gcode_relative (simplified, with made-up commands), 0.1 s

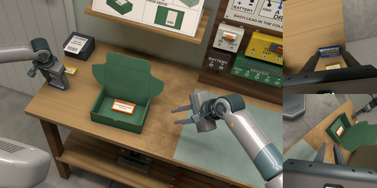R 595 -243 938, 21 58 -79, 66 51 55, 30. L 692 330 777, 21 -1 -98, 7 100 0, 84. Base. Camera -79 -297 1869, 61 18 -78, 34 -94 5

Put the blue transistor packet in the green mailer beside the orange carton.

T2 G91 G1 X-0.4 Y-0.8 Z9.9 A0.0 B0.1 C0.0 S78.2
